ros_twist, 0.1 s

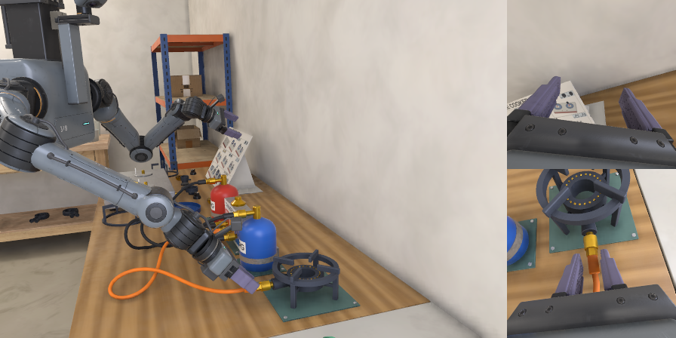R 679 -370 876, 63 27 -73, 41 -91 1, 30. L 529 464 1144, 72 54 -43, 22 -77 -60, 94. Base. Camera 806 -1256 1344, -12 97 -21, 99 11 -3

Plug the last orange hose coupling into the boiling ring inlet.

right_twist: {linear: {x: 0.000, y: 0.000, z: 0.000}, angular: {x: 0.00, y: 0.00, z: 0.00}}
right_gripper: {position: 0.033}
left_twist: {linear: {x: 0.000, y: 0.000, z: 0.000}, angular: {x: 0.00, y: 0.00, z: 0.00}}
left_gripper: {position: 0.094}
cmd_vel: {linear: {x: -0.003, y: -0.001}, angular: {z: -0.01}}
